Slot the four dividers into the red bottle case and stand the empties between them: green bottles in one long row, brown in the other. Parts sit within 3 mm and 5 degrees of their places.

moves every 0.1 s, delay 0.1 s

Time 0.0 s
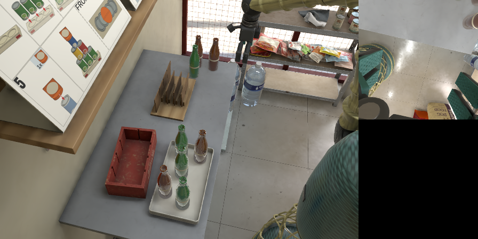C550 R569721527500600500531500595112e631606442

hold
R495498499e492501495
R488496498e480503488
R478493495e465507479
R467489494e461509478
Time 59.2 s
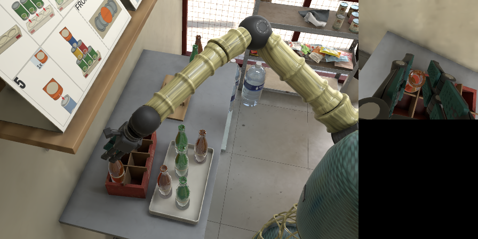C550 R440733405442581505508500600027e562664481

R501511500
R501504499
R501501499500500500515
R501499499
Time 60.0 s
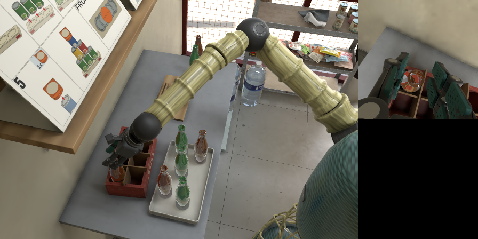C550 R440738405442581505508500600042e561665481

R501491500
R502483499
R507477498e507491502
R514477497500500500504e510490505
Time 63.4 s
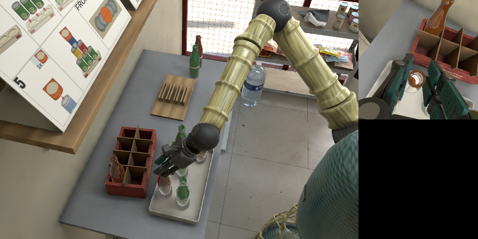C550 R484740397442581503505500600027e579652490

R498463499e512491502
R496452499e512490500
R488450499e509489496
R479453501500501500500e503491493
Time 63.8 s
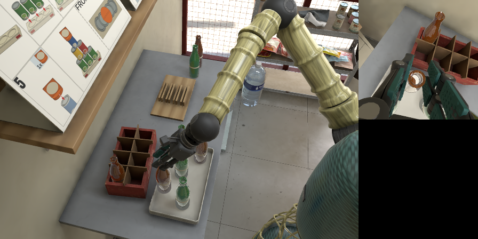C550 R482723397442581503505500600027e584647490

R471462508500502501500e499497495
R466472518e496503499
R464484529500502501500e495509505
R465493536e494512509
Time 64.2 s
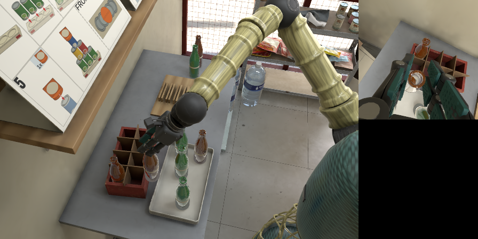C550 R469709402442581504507500600027e582648489

R464499538500502501500e493514509
R464501536500503501500e491514506
R463503527e486513499
R464505516500502501500e482512492
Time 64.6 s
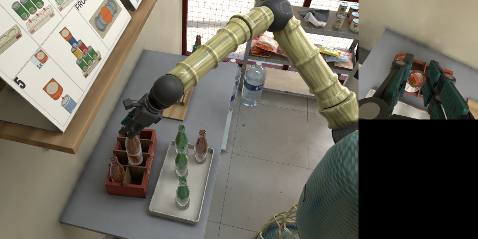C550 R453708418442581506511500599027e577655492

R471505506e483509490
R481503500e488505491
R492499499e494502495
R499499499500501500500
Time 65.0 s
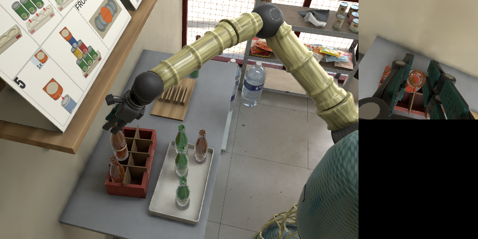C550 R442710421442581507512500599027e572658489

hold
hold
hold
R501499499
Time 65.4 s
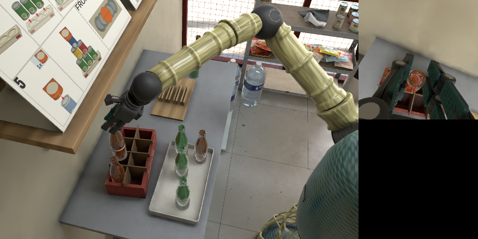C550 R442710421442581507513500599027e572658488

hold
R501499498
hold
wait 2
R501504499
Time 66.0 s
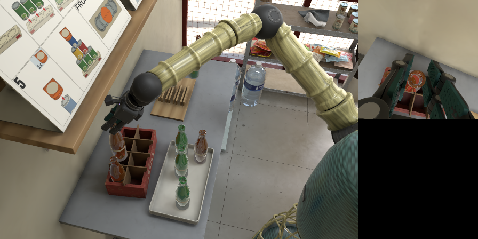C550 R442710421442581507513500599027e572657488

R502508498
R502510498
R501511499
R501517500e496507504
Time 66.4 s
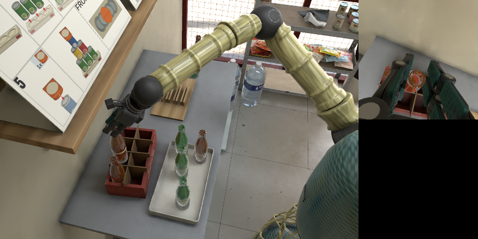C550 R442715420442581507513500599027e572658488

R500525500e495510505
R500532500e494511503
R501534499e494511502
R501533499e493510502
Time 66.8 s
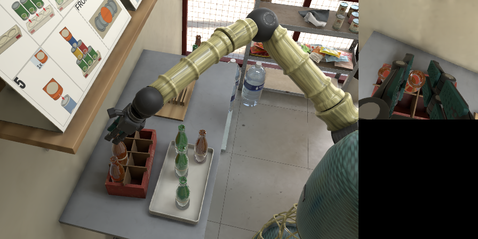C550 R442728421442581507513500599027e569663490

R501529499e494509502
R501520500
R501512500
R501504500
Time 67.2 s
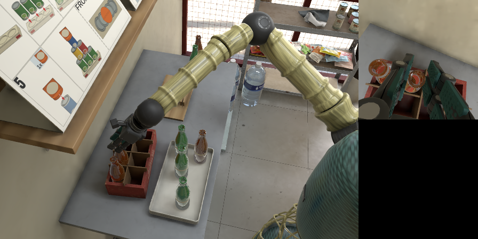C550 R442738421442581507513500599027e567666490

R501501499500500500515
R500499499
hold
R500498500
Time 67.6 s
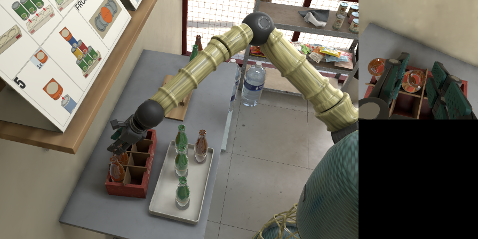C550 R442738420442581507513500599042e567666490

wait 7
R500500500
hold
hold
R500491500
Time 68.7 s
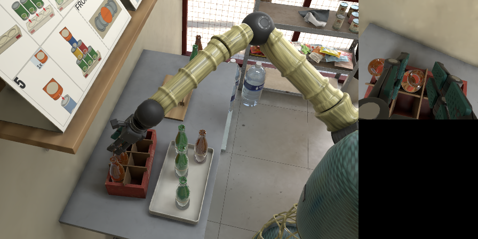C550 R442738421442581507513500599042e567666490

R501482499
R506476496500499500500e507492501
R513476492501499500503e509491502
R524484486500499500500e511487502
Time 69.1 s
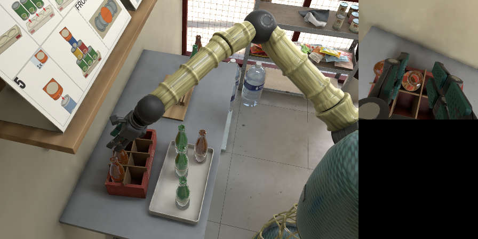C550 R444730420442581507512500599042e570662491

R534494479500498500505e513486502
R540500475500497500500e513487502
R542502475500497500500e513487502
R542503475500497499500e512487501
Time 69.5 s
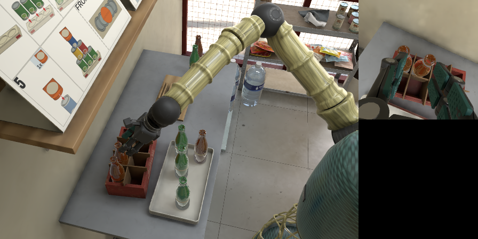C550 R459728410441581505509500600047e576656492

R542503474500497499500e511488499
R542503474500497499500e510488497
R542502474e510488496
R542503474500498499500e508489495
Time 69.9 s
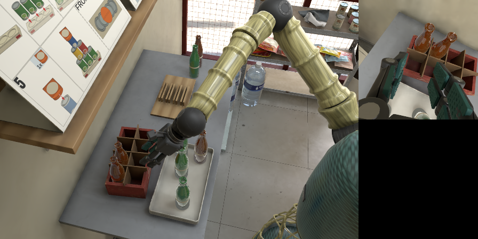C550 R478729399441581503505500600047e581650491

R542503474500497499500e508489495
R538503477500497499500e507489494
R532502480500498499500e505491494
R523502485
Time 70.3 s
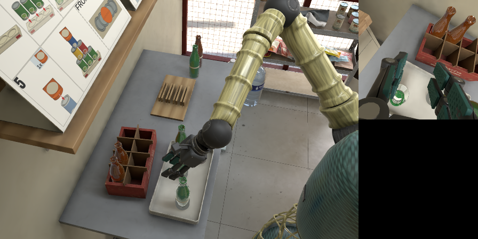C550 R495730389441581501501500600047e584645488

R514502491500499499500
R507501496
hold
hold
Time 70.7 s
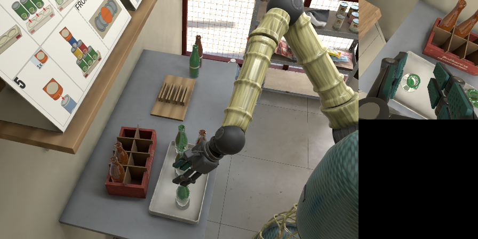C550 R501730385442581500500500600047e585644487

hold
R500507499
R500515500
R500519500e491507501
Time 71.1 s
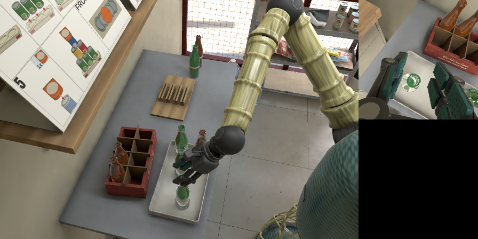C550 R501733385442581500500500600047e584645486

R500518499
R500513499
R501508499500500500460
R501505500500500500460
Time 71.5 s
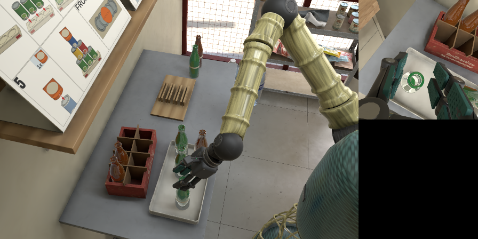C550 R500739385442581500500500600046e581647486

R500503500500500500460
hold
R499502500500500500500
hold
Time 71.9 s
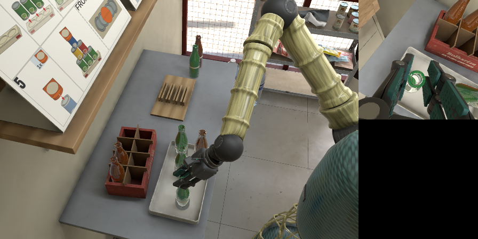C550 R501740385442581500500500600027e581647486

hold
R500492500
R499480500
R495466501e512493505
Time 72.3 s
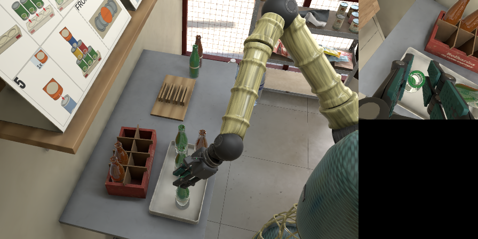C550 R500736385442581500500500600027e583645486

R489459504e512495506
R475463510500501501500e507498505
R463470515500502501500e499503503
R456476517499503500500e493506501
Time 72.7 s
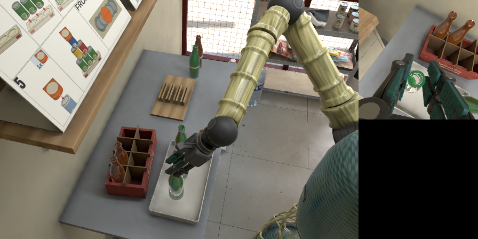C550 R490721389442581501501500600027e585645488

R453478518e491507499
R453482518500502501500e488508497
R453485518501503502500e486509495
R455488517500503502500e486509494
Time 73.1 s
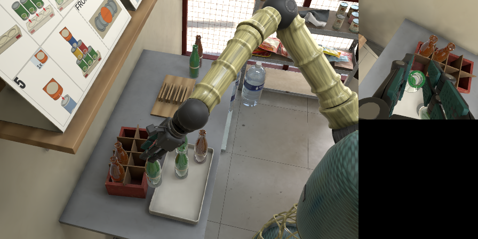C550 R469713398442581503505500600027e580649487

R461492515500502501500e486509494
R472494511
R482496507500501501500
R492497503
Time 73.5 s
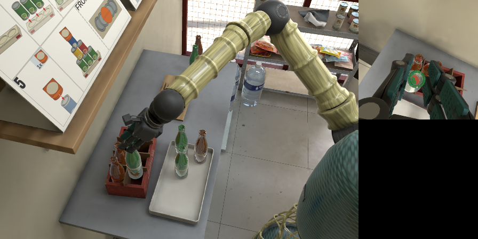C550 R456710403442581504507500600027e575652485

hold
hold
hold
R501503499
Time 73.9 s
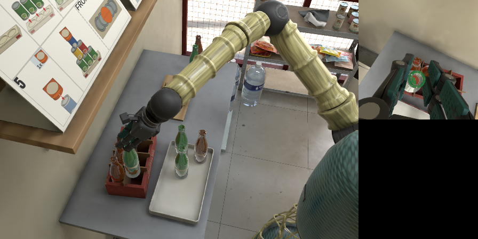C550 R455710403441581504508500600027e575651485

R502508499
R502510499
R501512499e497505502
R501518499e495508502
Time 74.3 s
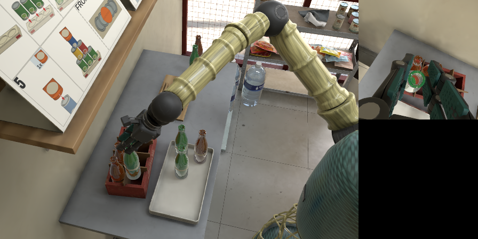C550 R456715403441581504508500600027e574653485

R501526500e494509502
R500532500e492510502
R501535499e491510501
R501532499e492510501
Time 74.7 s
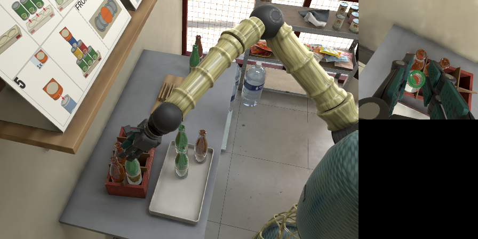C550 R456728403441581504508500600027e571657486

R501527500
R501519500
R501511499
R501504499
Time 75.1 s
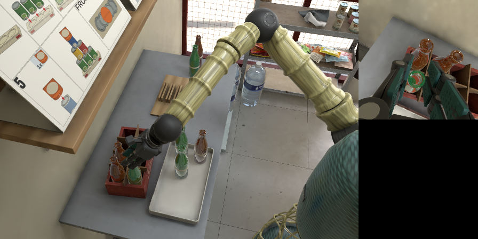C550 R456738403441581504507500600027e569659486

R500501500500500500515
R500499501
R500498501
hold
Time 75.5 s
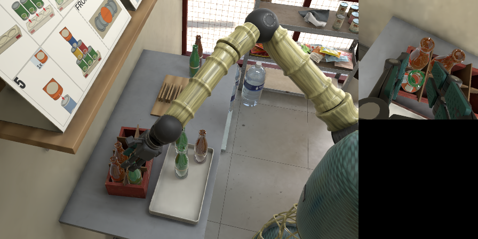C550 R456738403441581504507500600042e569659486

hold
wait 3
R501491499
R502482500e505495501
R507477502e509493505
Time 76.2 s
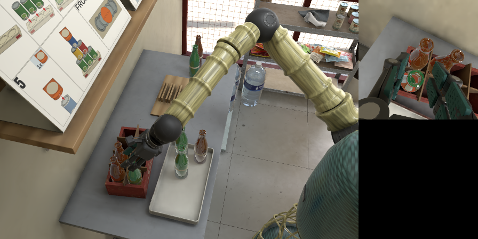C550 R456735403441581504508500600042e570658486

R514478505500500500504e514491508
R527486509500501500500e520489514
R538496513500501500506e525490520
R544501515500501500500e528491523
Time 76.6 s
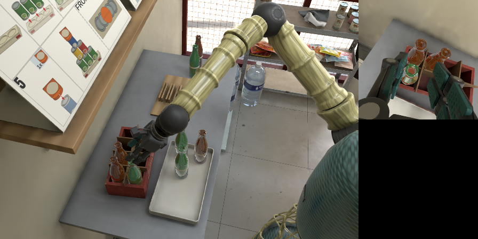C550 R465728406441581505508500600048e579654492

R546504516500501499500e529493523
R546504516500501499500e530495523
R545504515500501499500e530496522
R541504514500501499500e527497519
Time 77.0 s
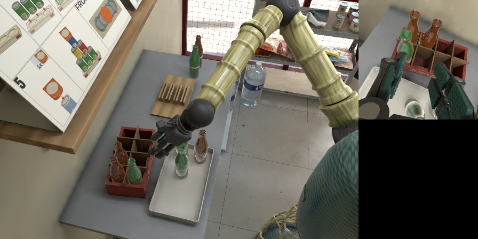C550 R485729413441581505510500600048e592651503

R535503512e523498516
R525503508501501499500e516499512
R516502505
R508501502500501499500
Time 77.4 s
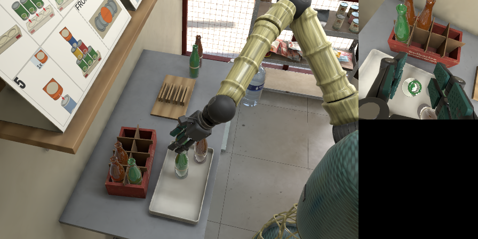C550 R499730417441581506511500599048e600650508

hold
hold
hold
R500508500
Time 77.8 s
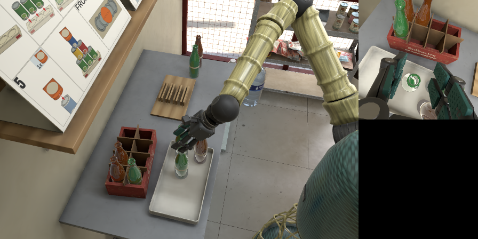C550 R500730418442581507512500599048e601650508

R500516500
R500519499
R500517499e493507502
R500512500
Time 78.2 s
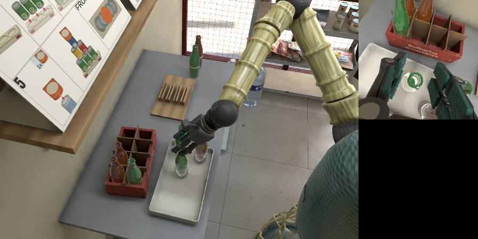C550 R500738418442581507512500599048e598652508

R500508501500500500460
R500505500500500500460
R500503499500500500460
R500502499500500500473
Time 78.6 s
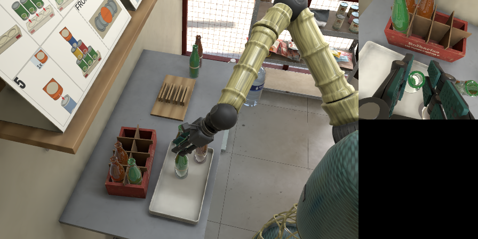C550 R500740418442581507512500599027e597653508

hold
R500502500
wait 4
R500493500
R499481500
R496466499e511492500
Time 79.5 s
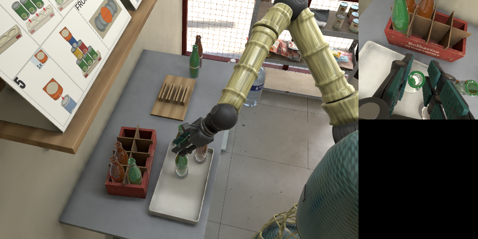C550 R500738418442581507511500599027e598652508

R491456499e510491498
R479457500e503491494
R467462500e494494490
R461467500e487497487
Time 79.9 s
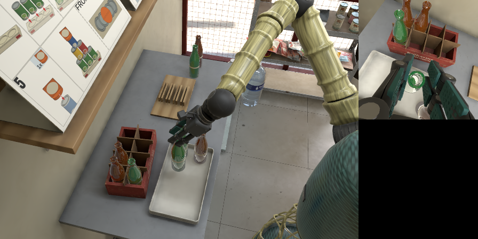C550 R493721418442581507511500599027e599649505

R459470500e484498486
R456476500e479500484
R454486500e476504483
R454496501e475507484
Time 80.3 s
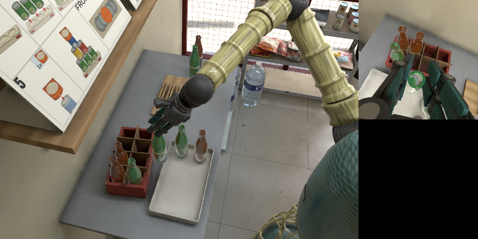C550 R474709419443582507512500599027e590649499

R460502501e476509486
R472503501e482507490
R483502500500501501500e489505494
R493501499e495502497
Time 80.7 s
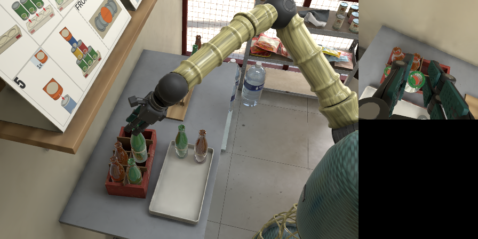C550 R459710419442581507512500599027e582652494

Re499500499
R500499500
hold
R501500500
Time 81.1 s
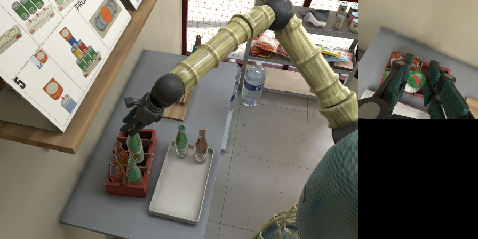C550 R457710419442581507512500599027e581652494

R501504500
R501507500
R501510500
R501512500
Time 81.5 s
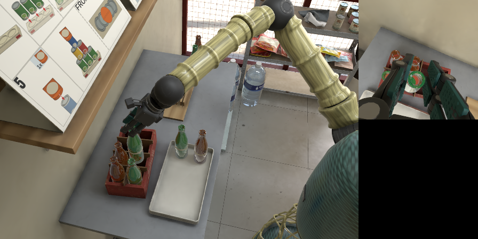C550 R458713419442581507512500599027e581653494

R501519499
R501526499e493509503
R500532500e492512504
R500534500e492511503
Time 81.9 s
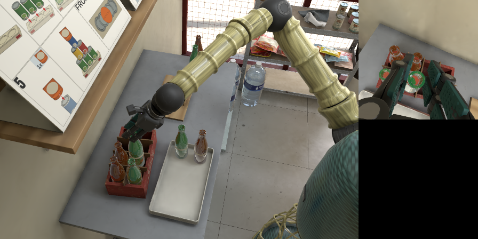C550 R458722419442581507512500599027e579656495

R501531499e492510502
R501526499e493509501
R501519499
R501511500
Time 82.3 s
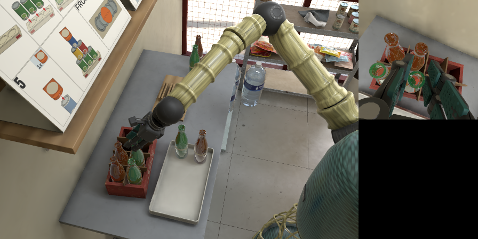C550 R458736419442581507512500599027e576660495

R501504500
R501501500500500500515
R500499500
R500498500
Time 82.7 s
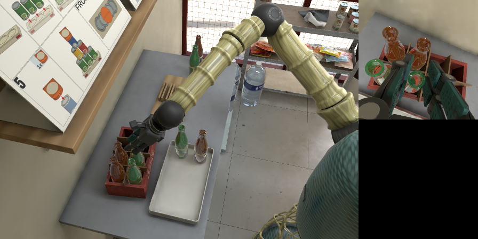C550 R458738419442581507512500599037e575660496

hold
hold
hold
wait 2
R501490500
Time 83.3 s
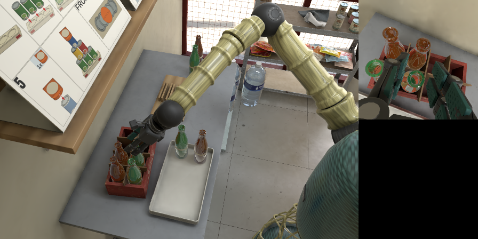C550 R458737419442581507512500599042e576660495

R502481501
R508477503e511493505
R515479507500501500504e515493510
R526487514e523492516
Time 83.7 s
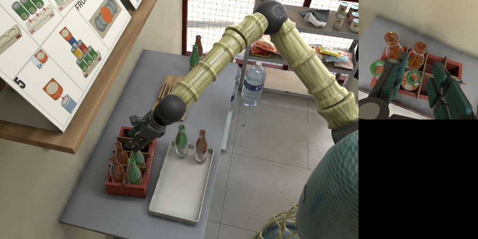C550 R460730420442581507513500599042e580657498

R536496519500502500500e529494522
R542501522500502500500e533496525
R543504523500502499500e534497526
R544504523500503499500e535499526
